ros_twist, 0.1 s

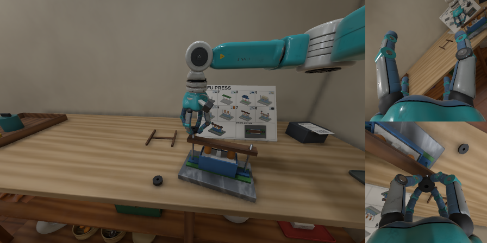R 446 -271 169, 2 0 -100, 89 45 2, 27, tips 0 -19 123, 20 0 123, 0 21 123, -21 0 122. L 343 319 389, 59 -80 -7, -80 -59 5, 126, tips 0 73 123, 73 0 123, 0 -73 123, -73 0 123. Base. Head -31 24. Camera 155 -48 360, 78 -47 -41, -52 -85 0

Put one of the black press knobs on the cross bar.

right_twist: {linear: {x: 0.002, y: 0.006, z: -0.013}, angular: {x: 0.00, y: 0.00, z: 0.00}}
right_gripper: {position: 0.013}
right_thumb: {thumb_x: 0.000, thumb_y: 0.000, thumb_z: 0.000}
right_index: {index_x: 0.000, index_y: 0.000, index_z: 0.000}
right_middle: {middle_x: 0.000, middle_y: 0.000, middle_z: 0.000}
right_ring: {ring_x: 0.000, ring_y: 0.000, ring_z: 0.000}
left_twist: {linear: {x: 0.000, y: 0.000, z: 0.000}, angular: {x: 0.00, y: 0.00, z: 0.00}}
left_gripper: {position: 0.126}
left_thumb: {thumb_x: 0.000, thumb_y: 0.000, thumb_z: 0.000}
left_index: {index_x: 0.000, index_y: 0.000, index_z: 0.000}
left_middle: {middle_x: 0.000, middle_y: 0.000, middle_z: 0.000}
left_ring: {ring_x: 0.000, ring_y: 0.000, ring_z: 0.000}
cmd_vel: {linear: {x: 0.000, y: 0.000}, angular: {z: 0.00}}
head: {pan: 0.00, tilt: 0.00}
